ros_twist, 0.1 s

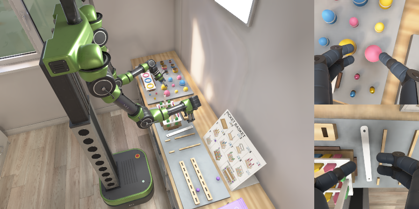R 573 -71 905, 0 -3 -100, 12 -99 2, 32, tips 0 -25 130, 12 23 130, -12 24 130. L 530 367 904, 45 18 -87, 16 -98 -12, 43, tips 0 31 145, 12 -30 146, -12 -29 146. Base. Camera 178 -983 2070, 13 69 -71, 96 -26 -7

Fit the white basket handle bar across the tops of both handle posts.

right_twist: {linear: {x: -0.001, y: 0.009, z: -0.127}, angular: {x: 0.00, y: 0.00, z: 0.00}}
right_gripper: {position: 0.031}
right_thumb: {thumb_x: 0.000, thumb_y: 0.000, thumb_z: 0.000}
right_index: {index_x: 0.000, index_y: 0.000, index_z: 0.000}
right_middle: {middle_x: 0.000, middle_y: 0.000, middle_z: 0.000}
left_twist: {linear: {x: 0.000, y: 0.000, z: 0.000}, angular: {x: 0.00, y: 0.00, z: 0.00}}
left_gripper: {position: 0.044}
left_thumb: {thumb_x: 0.000, thumb_y: 0.000, thumb_z: 0.000}
left_index: {index_x: 0.000, index_y: 0.000, index_z: 0.000}
left_middle: {middle_x: 0.000, middle_y: 0.000, middle_z: 0.000}
cmd_vel: {linear: {x: 0.000, y: 0.000}, angular: {z: 0.00}}
